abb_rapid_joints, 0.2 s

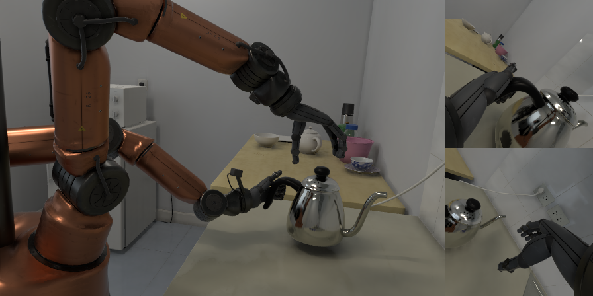R joints 27 -28 -28 119 -62 30 49, 150 -598 263, 7 -19 -98, 30 -93 20, 71, tips 13 -3 105, 18 81 105, 3 81 105, -11 81 102. L joints -60 94 16 55 10 -49 59, 325 -556 125, -3 -100 8, -100 3 -1, 0, tips 46 -84 65, 18 -42 70, 4 -42 64, -10 -43 59. Torso joints 61. Camera -574 -560 419, 96 20 -21, 22 -97 5
T_ROB_R: MoveAbsJ [26.6,-28.0,-28.4,118.9,-62.4,29.8,48.6], vmax, fine, tool0;
T_ROB_R: g_MoveTo 70.8;
T_ROB_R: Set_thumb [12.9,-2.6,104.7];
T_ROB_R: Set_index [17.9,80.9,105.1];
T_ROB_R: Set_middle [3.4,80.8,105.1];
T_ROB_R: Set_ring [-10.7,81.0,102.1];
T_ROB_L: MoveAbsJ [-59.6,93.6,16.0,55.1,10.4,-48.8,59.1], vmax, fine, tool0;
T_ROB_L: g_MoveTo 0.0;
T_ROB_L: Set_thumb [45.9,-83.8,65.2];
T_ROB_L: Set_index [18.4,-41.9,69.8];
T_ROB_L: Set_middle [4.1,-42.4,63.9];
T_ROB_L: Set_ring [-10.3,-43.3,59.2];
Set_torso [60.9];

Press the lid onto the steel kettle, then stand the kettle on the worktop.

T_ROB_R: MoveAbsJ [26.6,-28.2,-28.3,119.0,-62.4,29.8,48.7], vmax, fine, tool0;
T_ROB_R: g_MoveTo 71.0;
T_ROB_R: Set_thumb [12.9,-2.6,104.6];
T_ROB_R: Set_index [17.9,80.7,105.1];
T_ROB_R: Set_middle [3.3,81.3,105.4];
T_ROB_R: Set_ring [-10.6,81.2,102.1];
T_ROB_L: MoveAbsJ [-60.9,98.4,16.5,45.7,10.4,-44.8,59.0], vmax, fine, tool0;
T_ROB_L: Set_thumb [46.6,-83.2,65.7];
T_ROB_L: Set_index [19.2,-42.6,64.5];
T_ROB_L: Set_middle [4.1,-43.6,62.0];
T_ROB_L: Set_ring [-10.3,-43.2,59.0];
